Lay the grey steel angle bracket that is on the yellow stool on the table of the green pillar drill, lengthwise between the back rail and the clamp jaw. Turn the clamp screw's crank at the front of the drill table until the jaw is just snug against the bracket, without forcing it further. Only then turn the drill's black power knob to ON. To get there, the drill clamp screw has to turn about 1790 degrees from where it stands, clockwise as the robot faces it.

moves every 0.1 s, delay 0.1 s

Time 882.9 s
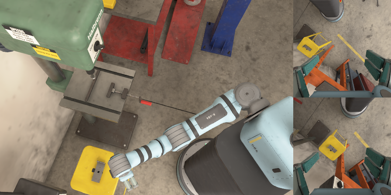C568 R477756268500600500547500412120e527717295 L527716175500600500547500412120e577678202

hold
R500501500 L500501500
R500503500e500503500 L500503500e500503500
R500506500e500507500 L500506500e500507500
R500510500e500511500 L501510500e500511500
R500513500e500514500 L500513500e500514500
R500516500e500517500 L500516501e500517500
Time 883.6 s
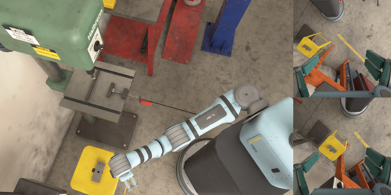C568 R476760268500600500547500412120e527721295 L527721175500600500547500412120e577682202

R500519500e500520500 L500519501e500520500
R501523500e500523500 L501523500e500525500
R500524500e500524500 L501524500e499528499
R500526500e501525500 L501526500e498529499
R501525500e500524500 L501526501e499526500
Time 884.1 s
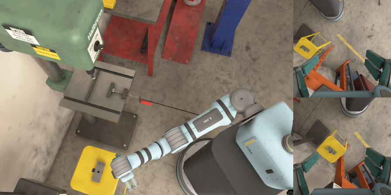C568 R476772268500600500547500412120e527734295 L527732175500600500547500412120e577696201

R500522500e500523500 L501523501e500523500
R500522500e500523500 L501522501e500523500
R500521500e500522500 L501521500e500522500
R501523500e500523500 L501523500e500524500
R501523500e500523500 L501523500e500523500
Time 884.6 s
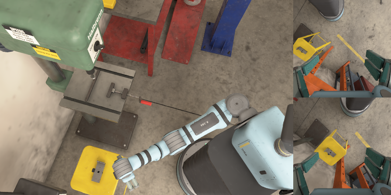C568 R476785268500600500547500412120e527747295 L527745175500600500547500412120e577709201

R500522500e500523500 L500523501e500522500
R500523500e500523500 L500523501e500523500
R500522501e500522500 L501522500e500522500
R500523501e500523500 L501523500e500523500
R500521500e500521500 L501521500e500521500
